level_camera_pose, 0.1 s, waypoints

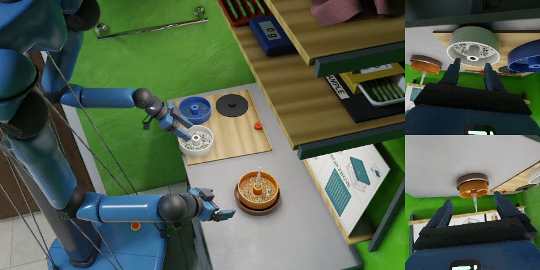R 8 1123 735, 58 66 49, -65 0 76, 94. L -104 1177 1097, 67 74 -5, 8 0 100, 54. Base. Camera 1258, -3 74 67, 100 4 0
R502781434558566549435500576094 L474794524567574495508500600054 B500500500

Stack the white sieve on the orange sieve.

R502781434558566548436500577094 L474795524
